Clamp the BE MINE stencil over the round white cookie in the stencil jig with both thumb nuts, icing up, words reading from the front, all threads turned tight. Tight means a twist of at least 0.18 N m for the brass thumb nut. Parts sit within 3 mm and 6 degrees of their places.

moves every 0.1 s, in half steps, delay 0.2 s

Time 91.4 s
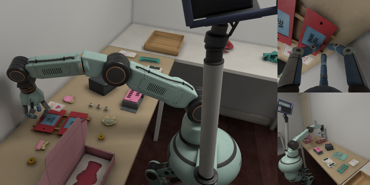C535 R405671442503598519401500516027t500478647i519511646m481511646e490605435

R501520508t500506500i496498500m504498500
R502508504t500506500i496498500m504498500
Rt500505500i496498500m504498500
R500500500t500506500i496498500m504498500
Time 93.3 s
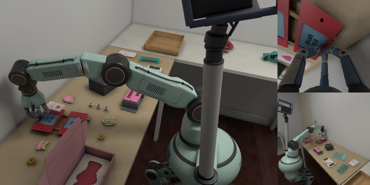C535 R405674443503598519401500516002t500490646i505507643m494507643e490606435

R495490429
R503482428
R516470433
R539454454
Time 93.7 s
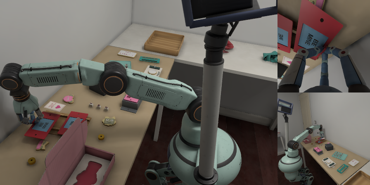C535 R403671429503598519401500516002t500490646i505507643m494507643e488612427

R561444481
R579444513
R588456540
R592470566499502498500
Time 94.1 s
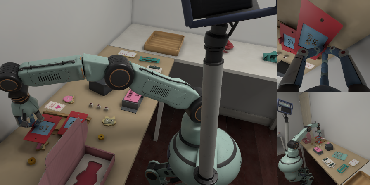C535 R411662419502598519401499516002t500490646i505507643m494507643e495597424

R592482581
R590490593499502498500
R588494598499504498500
R585496601
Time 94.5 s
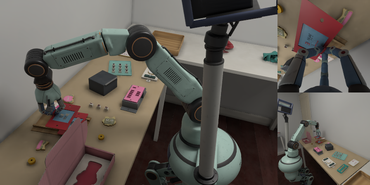C535 R430655431502598519401499517002t500490646i505507643m494507643e512574433

R583498602499504498500
R581498603499504498500
R579500604501504497500
R577500604501504497500
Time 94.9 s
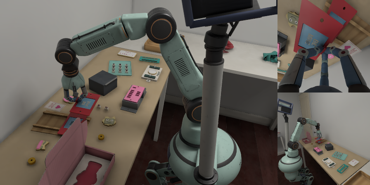C535 R449654453503598518402499519002t500490646i505507643m494507643e528562442

R576500607501504497500
R576500607501504497500
R576500607501504497500
R576500607501504497500
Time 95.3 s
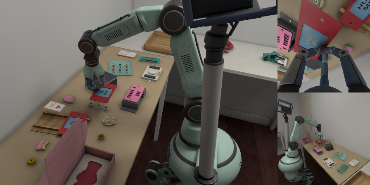C535 R466654476504598517402500522002t500490646i505507643m494507643e540556446

R574502608502504499500
R575502610502504499500
R573502609501504497500
R573502610501504497500
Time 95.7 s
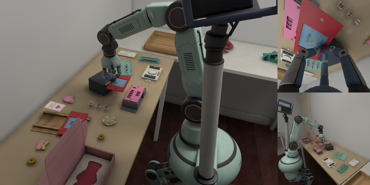C535 R482654500505598517403501525002t500490646i505507643m494507643e546554449

R573504609
R573506609502504499500
R573508610
R573512610501502497500
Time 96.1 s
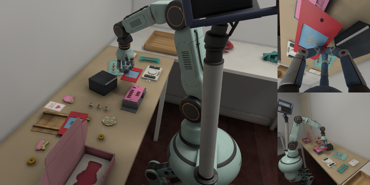C535 R498655523506599516404501527002t500490646i505507643m494507643e547555455

R572514611501502497500
R566520603
R560526594502502499500
R553532582
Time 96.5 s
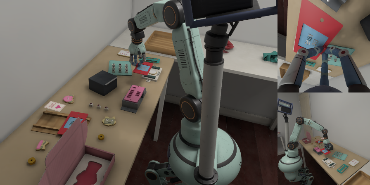C535 R514657546507599516404502530002t500490646i505507643m494507643e546559466

R543536569
R532540552
R521540537
R513528521
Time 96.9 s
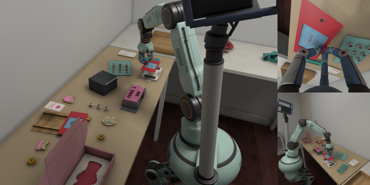C535 R526664564507599516405502530002t500490646i505507643m494507643e546565480

R504514509
hold
hold
hold
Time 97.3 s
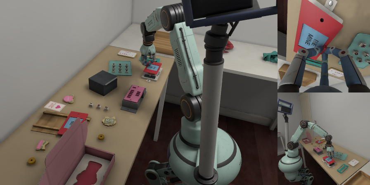C535 R529670570507598516405502530002t500490646i505507643m494507643e546568485

R499502498
R500506500
R500510500
R500512500
R500514500
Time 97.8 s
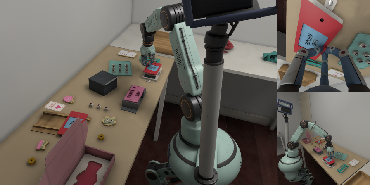C535 R529670570507598516405502530002t500490646i505507643m494507643e546568486

R500514500
R500510500
R500506500499500498500
hold
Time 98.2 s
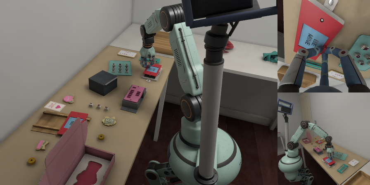C535 R529673570507598516405502530002t500490646i505507643m494507643e545569487

hold
hold
R502502499
R500506500
R500510500
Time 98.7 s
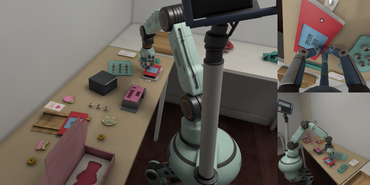C535 R529674570508598516405503530002t500490646i505507643m494507643e545570487

R500512500
R500510500
R500508500t500519489i482486485m518487486
Rt500507497i493495496m507495496
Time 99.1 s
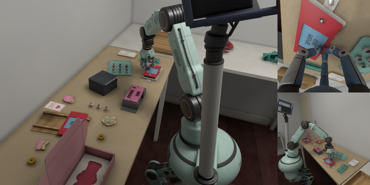C535 R529676570508598516405503530002t500490646i505507643m494507643e545570488

Rt500499500i501500500m499500500
Rt500497500i503501500m497501500
Rt500495500i504502500m496502500
Rt500492500i507502501m494501501
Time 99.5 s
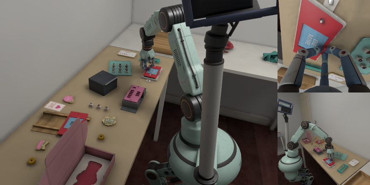C535 R529677570508598516405503530005t500488646i506508644m493508644e545570488

Rt500491500i509502502m492501502
Rt500491501i507501502m493501503
Rt500493501i505500502
Rt500497501i502499501m498500501
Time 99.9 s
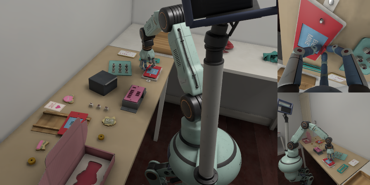C535 R529677570508598516405503530019t500481646i514510645m487509644e545571488

Rt500504499i495496498m505497498
Rt500511497i488493494m511493494
Rt500515494i483490490m516490490
Rt500498502i505502502m495502502
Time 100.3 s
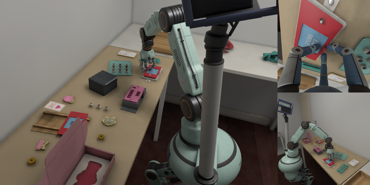C535 R529677570508598516405503530020t500480646i515508646m486509645e545571488

R501492497i511504504m489504505
R497482493503498501500t500492504i514505506m486505506
R480464473511494506500t500496501
R460450449524488512500i503501501m498501501
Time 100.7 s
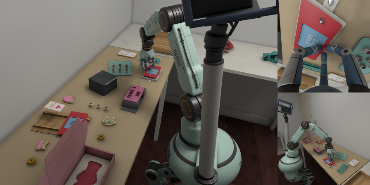C535 R529676569508598516405503530020t500481646i515509646m485509646e545570488

R438446417543482521500i499500499m501500499
R426454392553476530500t500499500i499500499m501500499
R423466380539474527500
R423474376521474519500t500499500
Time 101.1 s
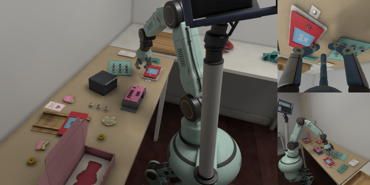C535 R518666557493592539403485518028t500479647i519511647m481511647e547560470

R423482376506474515500
R428486372496474510500t500499500i501501500m499501500
R430490367492474507500
R432492361492472506500t500499500
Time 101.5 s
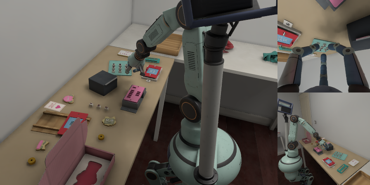C535 R502660530471583549405469496028t500478647i519511647m481511647e555551447

R439496361490470506500t500499500
R444500359488470507500t500498500i501500500m499501500
R450502356487468505500t500499500
R455504354486468502500t500499500i501501500m499501500
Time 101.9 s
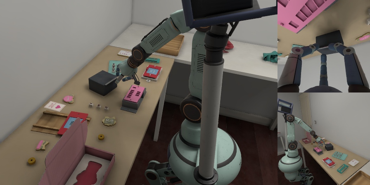C535 R489659501458583537409464479030t500477647i520512647m480511647e565549438

R459506353485466500500t500499500
R463510351486466497500i502501500m499501500
R470516348484466493500t500499500
R475520350484466487500t500498500m498501500
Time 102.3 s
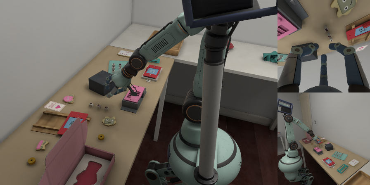C535 R481659470451585519417460461033t500475647i521512647m479512647e573548437

R479528353485466469500
R482538356490468450500i501501500
R484548381496474439500
R489554416503480438500
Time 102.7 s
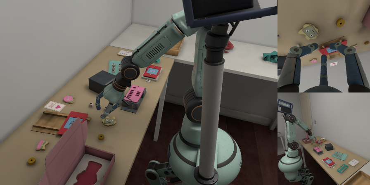C535 R477664438463593500422469446037t500473647i522513647m477513647e568549441

R494542455502488458500
R498524484500494478500
R501510497
hold
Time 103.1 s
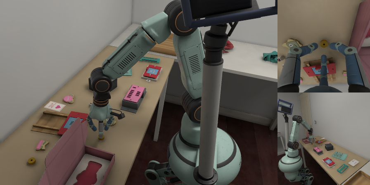C535 R476674423498600500423499436038t500473647i523514647m477513647e543555439

hold
R500500500502500499500
hold
hold
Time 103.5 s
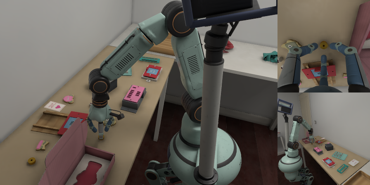C535 R476675423500600499423500436038t500473647i523514647m477513647e540555438

R500506500
R498514501
R497526499
R499534498t500506500i495497500m505497500
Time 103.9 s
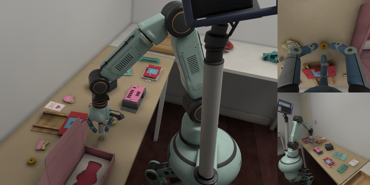C535 R476676423500600500423500436038t500473647i523514647m477513647e540556438

R500530500
R500520500t500506500i495497500
R500510500t500506500i494497500m505497500
Rt500506500i495497500m505497500
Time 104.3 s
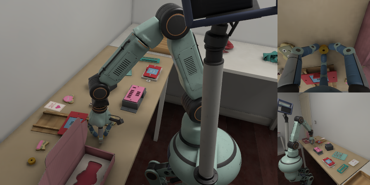C535 R476682423500600500423500436029t500478647i520512647m481511647e536558437

R500504500t500501500i499499500m505497500
Rt500503498i496497498m504498498
Rt500507496i490494495m508495495
Rt500512494i485492492m513493492
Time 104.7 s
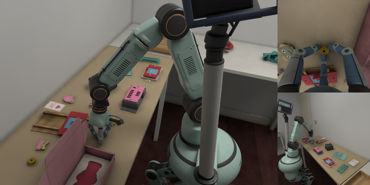C535 R476682423500600500423500436023t500481648i518510648m483510648e535558437

Rt500512495i485492492m513492493
hold
hold
R500496500
R500486504501502502500
